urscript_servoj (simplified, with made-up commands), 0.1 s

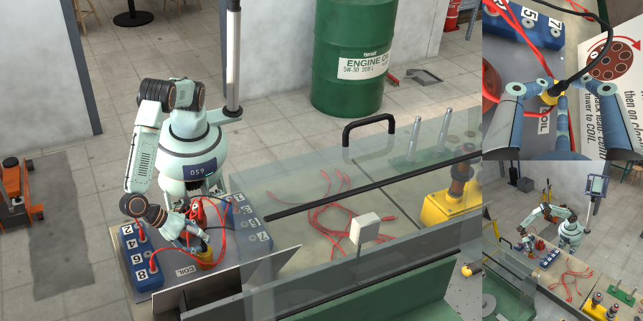R joints 33 48 81 55 72 -46, 539 -148 128, 26 71 -66, 94 -34 1, 33, tips 0 -24 147, 21 12 147, -21 12 147. Torso joints 282. Base. Camera 1617 -423 1280, -74 29 -60, 38 92 -3
servoj([0.5799, 0.8414, 1.4215, 0.9672, 1.2493, -0.7984])
rq_move(196)
set_thumb([0.000, -0.024, 0.147])
set_index([0.021, 0.012, 0.147])
set_middle([-0.021, 0.012, 0.147])
set_torso([0.282])
set_base([0.000, 0.000, 0.0000])

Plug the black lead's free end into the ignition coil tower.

servoj([0.5346, 0.7730, 1.4558, 0.8495, 1.1385, -0.6949])
set_thumb([0.000, -0.025, 0.147])
set_index([0.022, 0.013, 0.147])
set_middle([-0.022, 0.012, 0.147])
